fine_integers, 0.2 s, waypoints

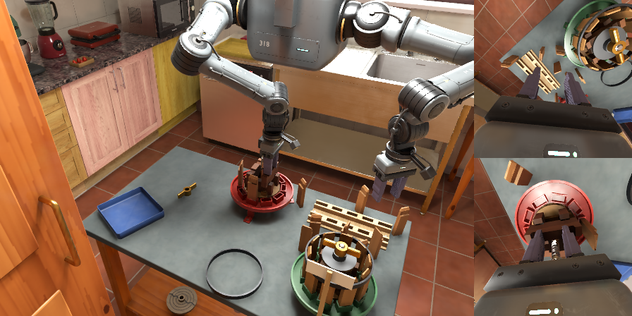R 221 33 978, 1 0 -100, 100 2 1, 37. L 330 420 1101, 0 0 -100, 71 -71 0, 48. Base. Camera 1162 419 1731, -71 -40 -58, -49 87 0
22076,3300,97752,21997,22336,128,3693,33003,42029,110069,29009,11975,-8,4798,0,0,0

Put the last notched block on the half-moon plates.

22076,3300,97352,21997,22338,133,2694,32926,42010,110126,29000,12093,-112,4798,-26,32,0
